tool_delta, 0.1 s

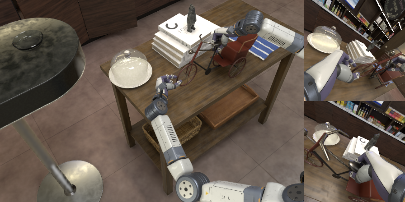R 240 858 1008, -24 97 -9, -56 -6 82, 0, tips 17 34 124, 24 51 125, 5 44 119, -12 48 122, -28 50 110. L 50 904 867, 78 26 57, 59 -1 -81, 10, tips 15 -29 125, 15 -64 126, 6 -44 73, -10 -41 65, -21 -39 60. Base. Camera 1064, -5 77 64, 100 7 0

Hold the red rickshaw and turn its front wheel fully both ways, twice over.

R498501500498500499500t502526489i495484493m500504503r500500500l500500500 L544500521500483500499t500500500i500500500m500501501r500500500l501500499 B500500500
